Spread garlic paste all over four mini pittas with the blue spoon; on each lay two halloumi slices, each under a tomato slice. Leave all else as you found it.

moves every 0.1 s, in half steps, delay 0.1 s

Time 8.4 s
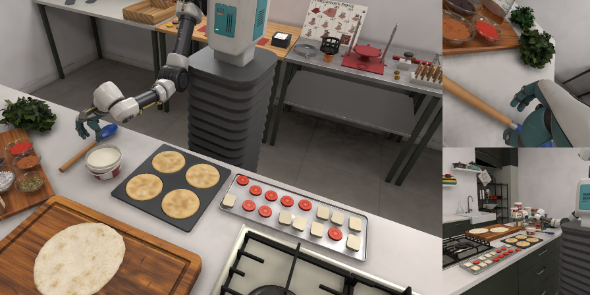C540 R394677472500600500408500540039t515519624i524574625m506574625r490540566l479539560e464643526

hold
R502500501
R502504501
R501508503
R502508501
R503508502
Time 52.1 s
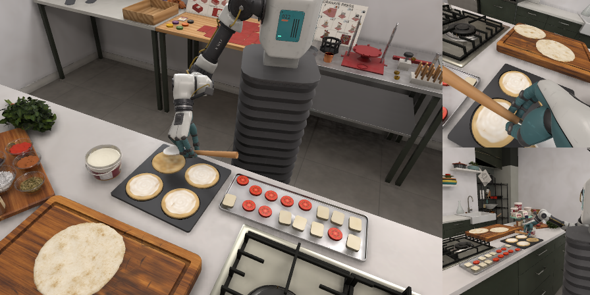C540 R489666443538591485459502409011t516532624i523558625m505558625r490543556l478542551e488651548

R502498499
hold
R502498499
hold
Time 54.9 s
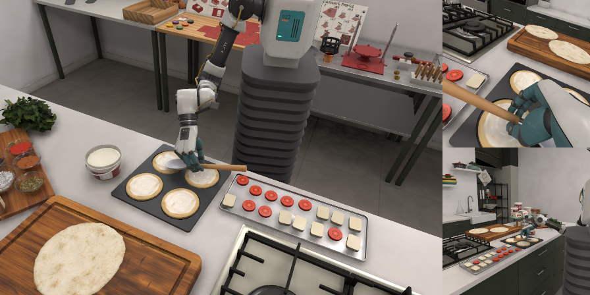C540 R495675439538591485466499406011t514532624i524558625m506558625r490543556l478542551e499655545

R486498553
R469498543
R463498528
R479498512
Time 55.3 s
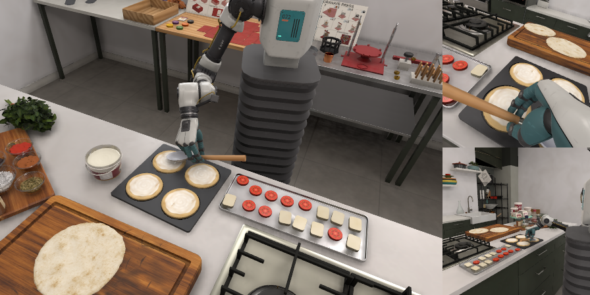C540 R493676449538591485466498406011t514532624i524558625m506558625r490543556l478542551e491652557

R504498499
R529498485
R542498469
R536498453
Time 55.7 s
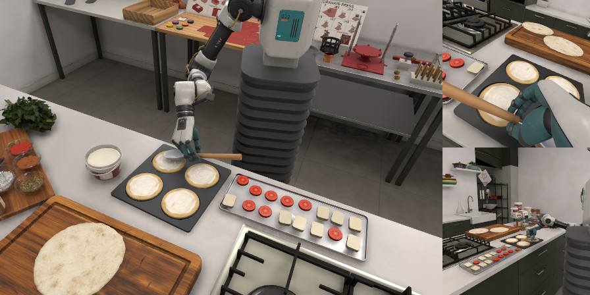C540 R492676450538591485466499406011t514532624i524558625m506558625r490543556l478542551e489652558

R519498446
R494498446
R476498451
R457498466
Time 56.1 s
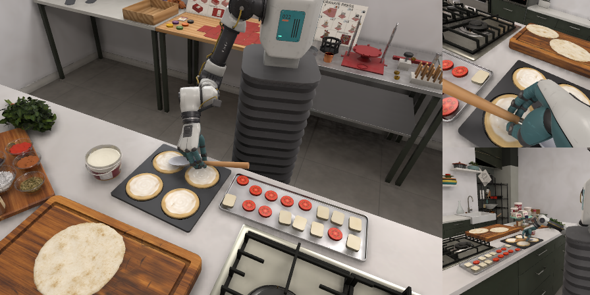C540 R497676441538591485466499406011t514532624i524558625m506558625r490543556l478542551e499656546

R448496485
R448496506
R454496525
R467498544
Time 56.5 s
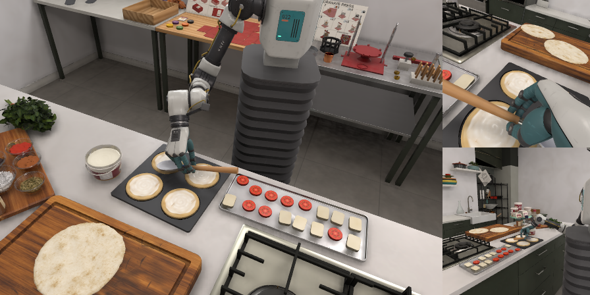C540 R488676435538591485466499406011t514532624i524558625m506558625r490543556l478542551e491652543

R484498555
R507498556t505524491m500490495
R527496550
R544496535
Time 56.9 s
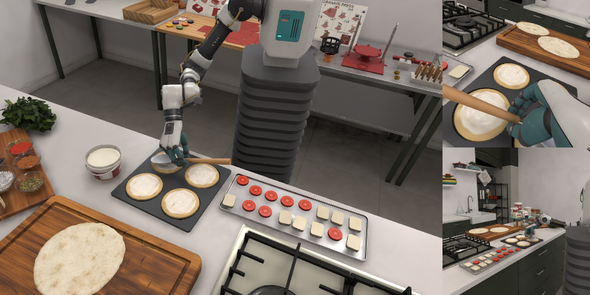C540 R482676446538591485466499406011t514532624i524558625m506559625r490543556l478542551e481647555

R554496519
R553484503
R542466493
R526440489
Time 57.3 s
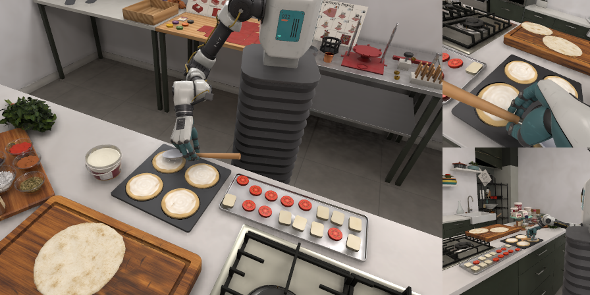C540 R491675451538591485466499406011t515532624i524558625m507558625r490543556l478542551e487650559

R512424492
R488426501503508501500
R467442508504516502500
R444464514507526503500
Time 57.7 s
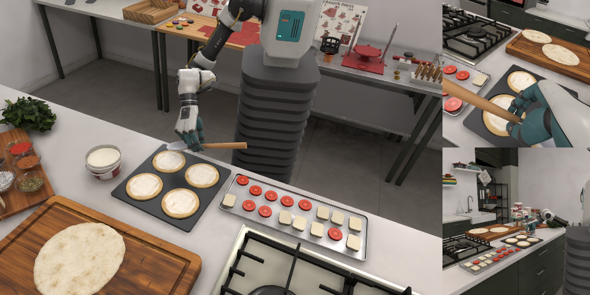C540 R493662449538591485465499406011t515532624i524558625m507558625r490543556l478542551e485649555

R428480518507534503500
R417490521509540503500
R417494521509540503500
R417496521509540503500
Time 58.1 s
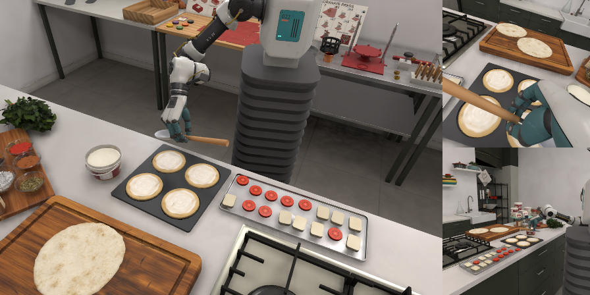C540 R479657453532593481445503417011t515532624i524558625m507558625r490543556l478542551e470638559

R420498521509540506500
R419496519509540506500t506524491i497486495m498489495
R417496521509540503500
R417496521509540503500
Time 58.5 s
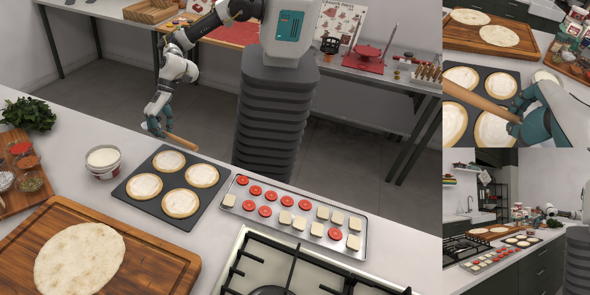C540 R461657457524595479424505436011t515532624i524558625m507558625r490543556l478542551e459624563

R416498519511540505500t504524491m500491496
R418498518511540505500
R419496519508540504500
R419496519508540504500
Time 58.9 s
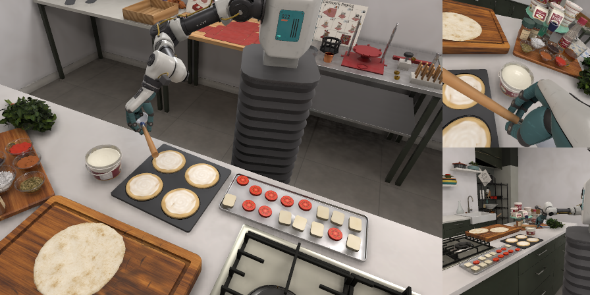C540 R443657461516597480409507460011t517532624i523559626m506558625r490543556l478542551e453614562

R416496519511540505500
R416498519511540505500
R417498521511540505500
R419496519509540506500t502524491i498485494
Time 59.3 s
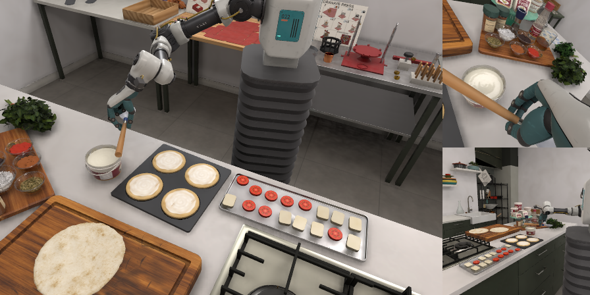C540 R426657465508598483401506487011t516532624i523559626m506558625r490543556l478542551e454618558

R419496519509540506500
R417500521509540506500
R419506519509538503500
R428524515508534504500
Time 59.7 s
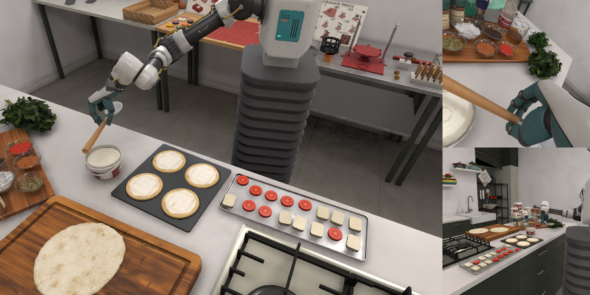C540 R408657469501599488401503516011t515532624i525558625m506558625r490543556l478542551e459624547

R443542512508528504500
R465560509505518504500
R483566504502510503500
R497562502
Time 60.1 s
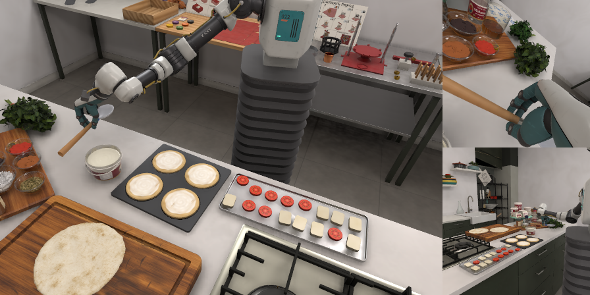C540 R396664472498600493406501534011t515532624i525558625m506558625r490543556l478542551e464629535

R501548502
R504526502
R504508502500500500500
hold
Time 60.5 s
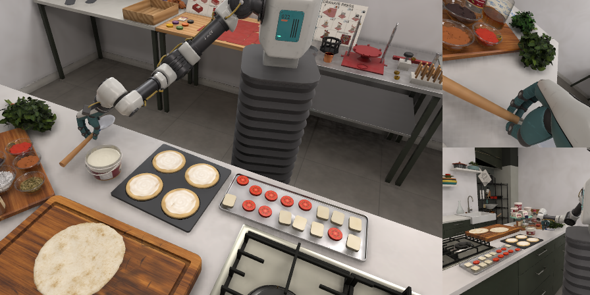C540 R394676472497600493407500537011t515532624i525558625m506558625r490543556l478542551e468632533

hold
hold
hold
hold
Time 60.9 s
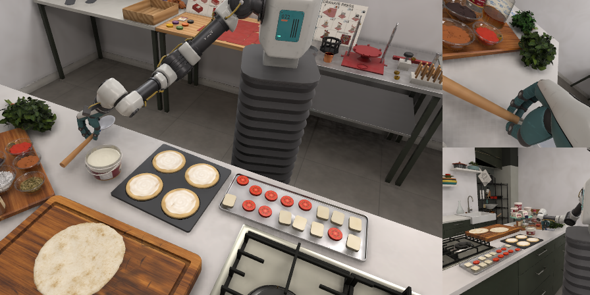C540 R394677472497600493407500537011t515532624i525558625m506558625r490543556l478542551e468632532

hold
R502494503
hold
hold
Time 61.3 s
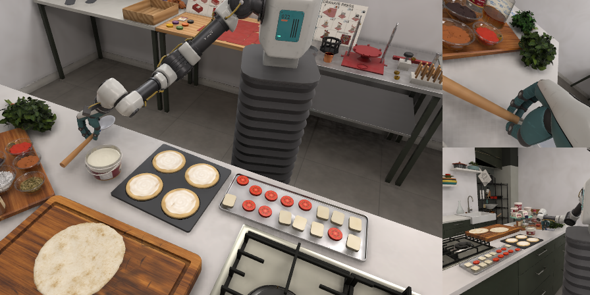C540 R394676472497600493407500537011t515532624i525558625m506558625r490543556l478542551e468632533

hold
R502506499500506500500
R502518496500512500500
R503526498500514500500
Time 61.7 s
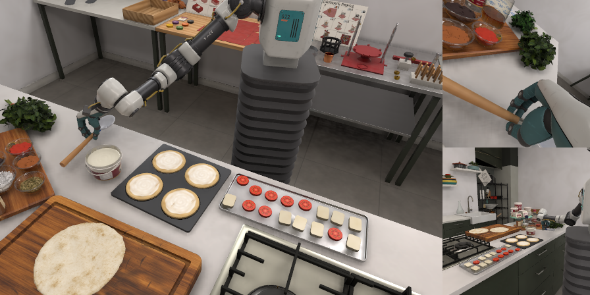C540 R394676473497600493407500537011t515532624i525558625m506558625r490543556l478542551e468632532

R503524498500512500500
R503520501
R503514501
R504508502
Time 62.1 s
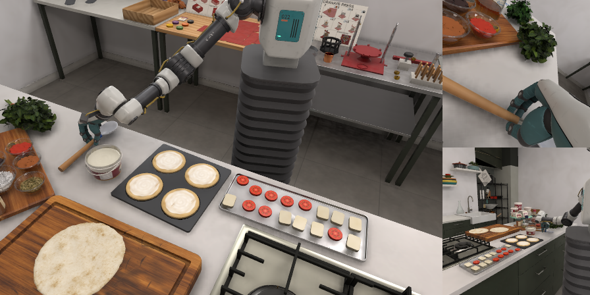C540 R394682472497600493411500545011t515532624i525558625m506558625r490543556l478542551e471633526

hold
hold
hold
R501494502t503518494i497489496m500492496
